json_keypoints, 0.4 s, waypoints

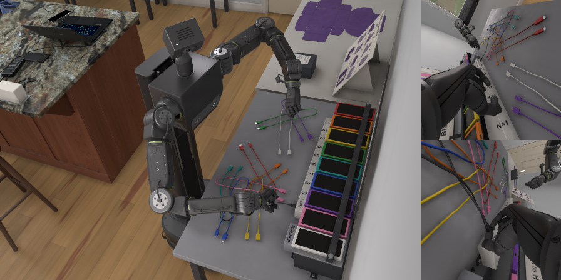R 539 -163 57, 55 25 -80, -42 91 0, 4, tips 15 27 90, 15 50 92, 5 38 52, -9 37 46, -19 36 42. L 409 256 140, 34 7 -94, -20 98 0, 15, tips 14 -20 90, 14 -59 91, 5 -37 62, -8 -34 55, -18 -33 50. Base. Camera 984 -962 1370, -47 52 -71, 81 57 -11
{"right": {"points": [473.9, -192.9, 152.5, 544.5, -173.6, 56.6, 534.4, -151.6, 56.7], "thumb": [15.2, 27.0, 90.4], "index": [14.9, 49.9, 92.4], "middle": [5.2, 37.7, 52.2], "ring": [-8.7, 36.7, 46.5], "little": [-18.8, 35.5, 42.1]}, "left": {"points": [369.0, 247.9, 252.9, 405.9, 273.3, 140.2, 412.9, 238.6, 140.2], "thumb": [14.2, -19.8, 90.1], "index": [14.0, -59.0, 91.4], "middle": [5.5, -36.6, 61.9], "ring": [-8.0, -33.6, 55.1], "little": [-18.0, -32.7, 50.1]}, "base": [0.0, 0.0, 0.000]}

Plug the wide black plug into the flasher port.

{"right": {"points": [486.3, -238.2, 156.2, 557.3, -217.1, 61.3, 549.0, -198.8, 61.3], "thumb": [16.5, 40.6, 83.7], "index": [18.1, 35.5, 83.7], "middle": [5.2, 38.3, 51.6], "ring": [-8.7, 36.8, 46.1], "little": [-17.8, 34.2, 43.1]}, "left": {"points": [367.4, 248.4, 252.9, 405.3, 273.8, 140.5, 412.3, 238.9, 140.6], "thumb": [14.1, -18.9, 90.1], "index": [13.8, -59.0, 91.2], "middle": [5.5, -36.4, 61.8], "ring": [-8.0, -33.7, 54.9], "little": [-17.8, -32.7, 50.1]}, "base": [0.2, 0.0, 0.001]}
